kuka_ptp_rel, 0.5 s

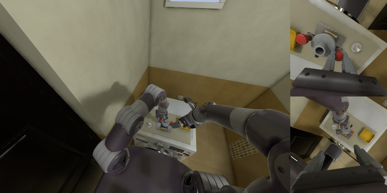R joints -9 -12 18 130 30 32 117, 319 -86 396, 21 30 -93, 74 -68 -5, 94. L joints -21 54 19 80 0 28 40, 459 30 125, -1 0 -100, -33 94 1, 25. Torso joints 887. Base. Camera -5 25 915, 64 21 -74, 31 -95 0

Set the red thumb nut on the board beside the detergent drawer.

R: PTP_REL {A1 5.34, A2 10.46, A3 3.28, A4 -5.99, A5 -1.76, A6 -3.51, A7 -1.42}
R: GRIP(74.5)
L: PTP_REL {A1 -0.05, A2 -0.36, A3 0.55, A4 -0.11, A5 -0.45, A6 -0.27, A7 56.07}
L: GRIP(0.0)
